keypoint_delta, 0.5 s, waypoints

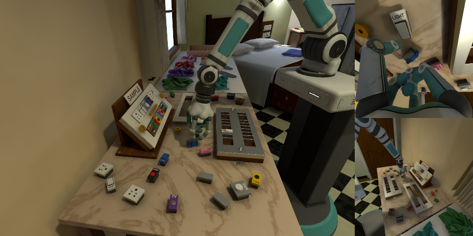R 58 460 633, -18 97 -15, 15 -12 -98, 50, tips 0 -55 146, -20 7 91, 13 18 147, -13 18 147, 14 4 117. Base. Camera 1294, -2 51 86, 100 5 0

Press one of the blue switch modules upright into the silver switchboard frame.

R498495473515496529453503543t500500500i500499502m500501500r500500500l504501495
